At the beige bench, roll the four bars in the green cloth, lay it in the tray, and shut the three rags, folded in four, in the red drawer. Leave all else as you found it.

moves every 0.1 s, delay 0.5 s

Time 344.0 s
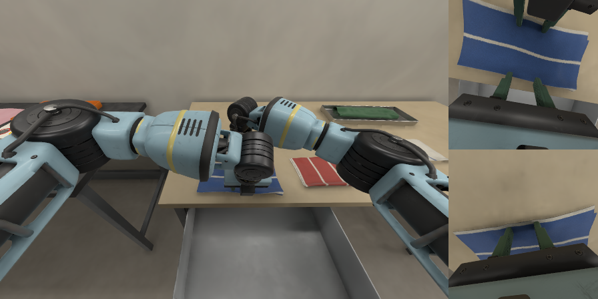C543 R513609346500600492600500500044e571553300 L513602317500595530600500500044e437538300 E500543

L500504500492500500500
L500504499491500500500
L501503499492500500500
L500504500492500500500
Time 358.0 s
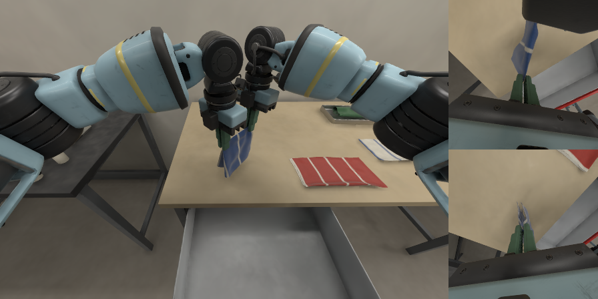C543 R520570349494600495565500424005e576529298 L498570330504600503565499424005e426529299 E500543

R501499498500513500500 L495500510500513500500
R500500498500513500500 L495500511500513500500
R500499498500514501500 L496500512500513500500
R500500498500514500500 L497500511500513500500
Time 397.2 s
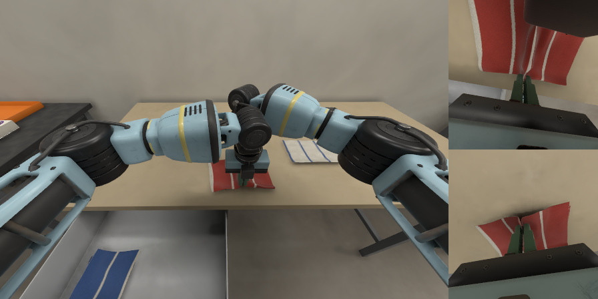C543 R514599349500600491600500500005e569545300 L514600321500600504600500500004e439546300 E500543

R500500500
hold
hold
R500494500 L500494500
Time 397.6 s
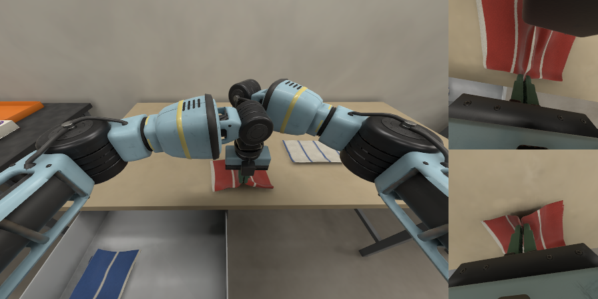C543 R514597349499600491600501500005e569545300 L514597321500600504600500500004e439546300 E500543

R500487500 L500487500
R500478500501500499500 L500478500501499501500
R500471500 L501471500
R500465500 L501465500
R500463500 L500463500e501476498
R500464500 L499463500
R501468501500502499500 L499468501501502500500
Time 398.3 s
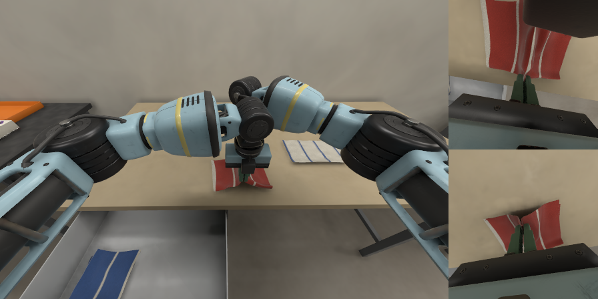C543 R514594349500600491600500500005e569542300 L513594321500600504600500500004e439543300 E500543

R502480502500507500500 L496480503500507500500
R503491503500511500500 L493491504500511500500
R505498504499513500500 L491498505500513500500
R504498503500514500500 L491499505500513500500
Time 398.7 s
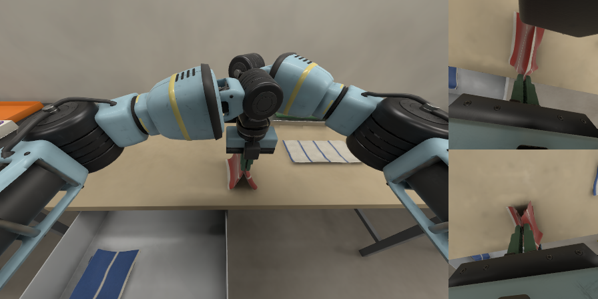C543 R514578349500600492600500500005e568534300 L514578321500600505600500500004e440533300 E500543

R504498503500514500500 L492498505500513500500
R504498502500513500500 L492498506500514501500
R504499502500513500500 L491499506500514501500
R504499502500514500500 L492499506500513500500
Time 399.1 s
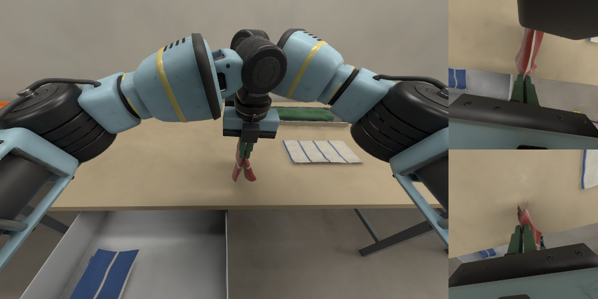C543 R515570350499600492599500488005e567531300 L511570322501600505599500488004e438531300 E500543

R504498502500514500500 L492498507500513500500
R503498501500513500500 L492498507500513500500
R503499500500513500500 L492499507500514500500
R503500500500513500500 L492499508500514500500
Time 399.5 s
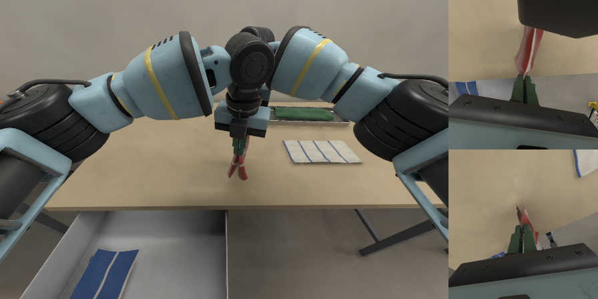C543 R517570351498600492595500468005e569530300 L508570325501600505595500468004e435532300 E500543

R503500500500514500500 L492500508500513500500
R503500500500514500500 L493500508500513500500e494497499
R503500500500513500500 L493500508500514500500
R502500499499513500500 L493499509500514500500
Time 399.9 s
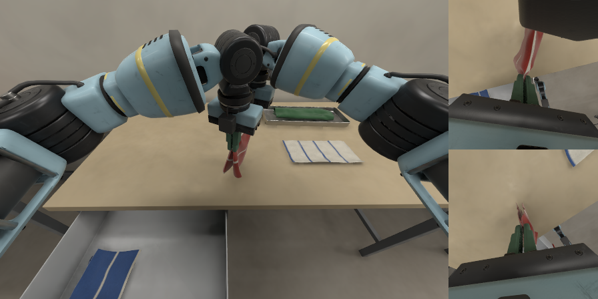C543 R518569351496600493586500449005e571530299 L504569328502600504586500449004e432532300 E500543

R502500499499513500500 L494500509500513500500
R502500499500513500500 L494500509500513500500
R502500499500514500500 L494500509501514500500
R502500499500514500500 L494500510501514500500
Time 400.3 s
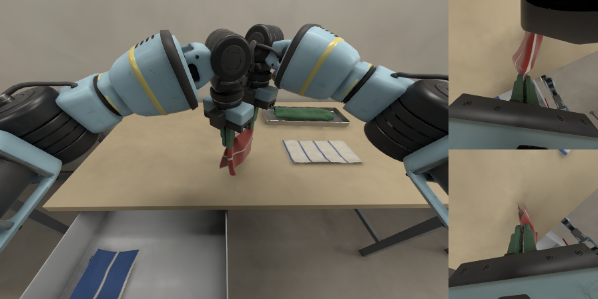C543 R520569351495600494573500432005e573530299 L501569331503600504573500432004e430532299 E500543

R501500498500513500500 L495500510500513500500
R501500498500513500500 L495500510500513501500
R501500498500514500500 L495500509500514501500
R500500498500514500500 L496500510500513500500
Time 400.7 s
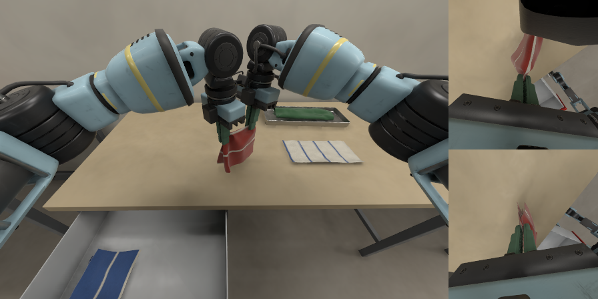C543 R520569351493600495558499418005e575530299 L498569335504600503558500418004e429533299 E500543

R499500498500513500500 L496500510500513500500
R499500498500513500500 L496500510500514500500
R499500497500513500500 L496500511500514500500
R499500497500513500500 L497500511500513500500
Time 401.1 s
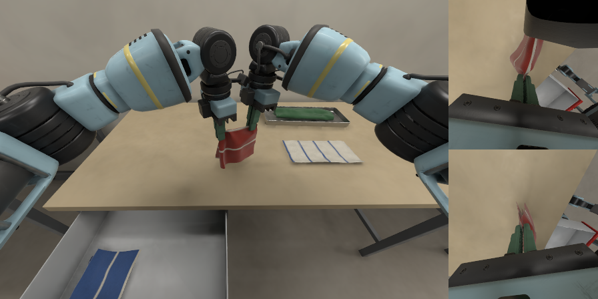C543 R521569350492600496539499408005e578530298 L495569339504600502539501408003e429533299 E500543

R499500498500512500500 L498500509501511500500
R499500499500509500500 L498500507501509500500
R499500499500506500500 L498500505500507500500
R500500499500504500500 L499500503500504500500
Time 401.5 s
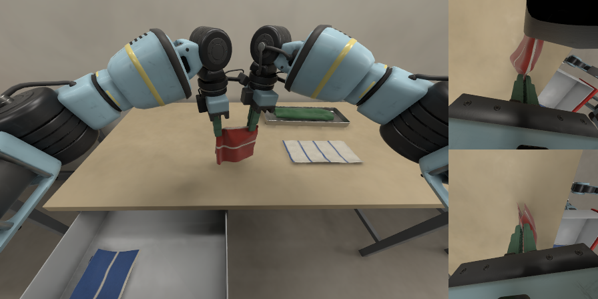C543 R521569349492600498519500402005e579530298 L493569344505600501519500402003e431533300 E500543

L500499501500502500500
hold
L500500500
hold
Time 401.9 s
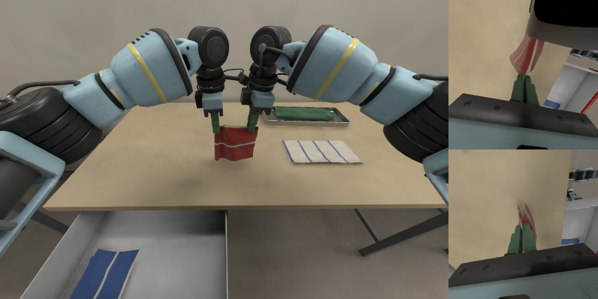C543 R520569348492600500503500400005e580530298 L492569348505600501503501400003e432533300 E500543

hold
hold
hold
hold
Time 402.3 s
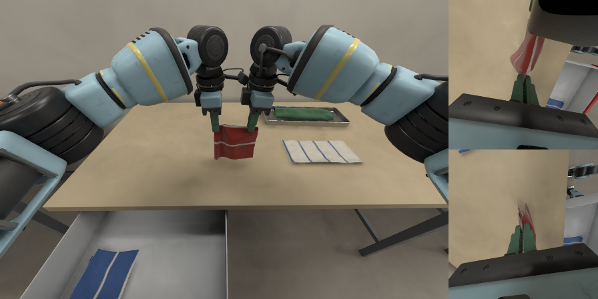C543 R520569348492600500500500400005e580530298 L492569348505600500501500400003e432533300 E500543

hold
hold
hold
hold
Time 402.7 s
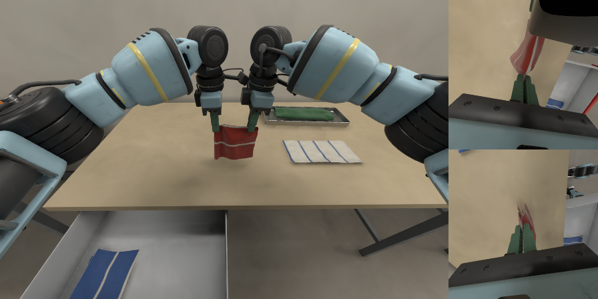C543 R520569348492600500501500400005e580530298 L492569348505600500501500400003e432533300 E500543

hold
B499501500
B496505500
B491510500
